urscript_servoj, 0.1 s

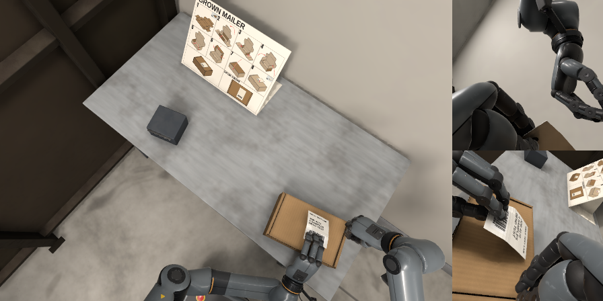R joints 51 51 -34 84 84 -81 -33, 643 -226 941, -7 -12 -99, 42 90 -14, 0, tips 16 40 123, 24 52 125, 6 50 124, -13 51 121. L joints 43 9 -78 72 -71 -82 111, 583 -124 949, 97 1 -26, -26 0 -97, 0, tips 17 -42 122, 24 -53 124, 6 -55 124, -13 -51 120. Torso joints 628. Base. Camera 461 142 1827, 29 12 -95, 43 -90 1
servoj([0.8860, 0.8903, -0.5903, 1.4638, 1.4711, -1.4088, -0.5722]) # right
rq_move(255) # right
set_thumb([0.016, 0.040, 0.123]) # right
set_index([0.024, 0.052, 0.125]) # right
set_middle([0.006, 0.050, 0.124]) # right
set_ring([-0.013, 0.051, 0.121]) # right
servoj([0.7481, 0.1651, -1.3623, 1.2575, -1.2381, -1.4365, 1.9398]) # left
rq_move(255) # left
set_thumb([0.017, -0.042, 0.122]) # left
set_index([0.024, -0.053, 0.124]) # left
set_middle([0.006, -0.055, 0.124]) # left
set_ring([-0.013, -0.051, 0.120]) # left
set_torso([0.628])
set_base([0.000, 0.000, 0.0000])

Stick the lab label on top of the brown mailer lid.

servoj([0.8999, 0.8504, -0.6152, 1.4726, 1.4393, -1.3941, -0.5287]) # right
set_thumb([0.017, 0.043, 0.123]) # right
set_index([0.024, 0.049, 0.124]) # right
servoj([0.7266, 0.1540, -1.3655, 1.2416, -1.2248, -1.4258, 1.9454]) # left
set_thumb([0.020, -0.055, 0.117]) # left
set_index([0.023, -0.043, 0.120]) # left
set_middle([0.006, -0.052, 0.121]) # left
set_base([0.000, 0.000, 0.0006])
